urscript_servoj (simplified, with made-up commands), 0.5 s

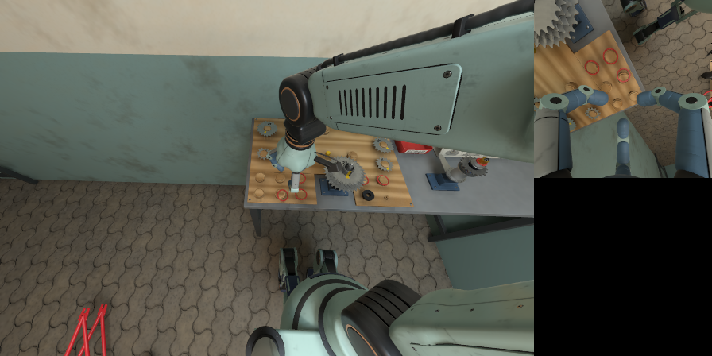R joints -29 -7 123 -7 54 -89, 284 156 963, 0 0 -100, -52 85 0, 43, tips 0 -31 133, 25 14 133, -25 15 132. Torso joints 168. Base. Camera 44 212 1398, 46 2 -89, 4 -100 0
servoj([-0.5137, -0.1268, 2.1526, -0.1189, 0.9474, -1.5466])
rq_move(178)
set_thumb([0.000, -0.031, 0.133])
set_index([0.025, 0.014, 0.133])
set_middle([-0.025, 0.015, 0.132])
set_torso([0.168])
set_base([0.000, 0.000, 0.0000])

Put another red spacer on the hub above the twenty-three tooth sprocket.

servoj([-0.5225, -0.0808, 2.1648, -0.1263, 0.8900, -1.5445])
rq_move(177)
set_thumb([0.000, -0.030, 0.133])
set_index([0.026, 0.015, 0.133])
set_middle([-0.026, 0.015, 0.132])
